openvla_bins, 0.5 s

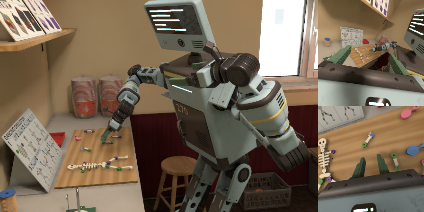R -303 171 1744, -60 78 16, -9 -26 96, 33. L 82 -102 1010, -70 -2 72, 64 -46 61, 110. Base. Camera 1528, -2 -96 -27

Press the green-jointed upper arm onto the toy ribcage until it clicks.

145 130 192 130 119 117 78 128 128 128 128 128 128 255 128 128 128
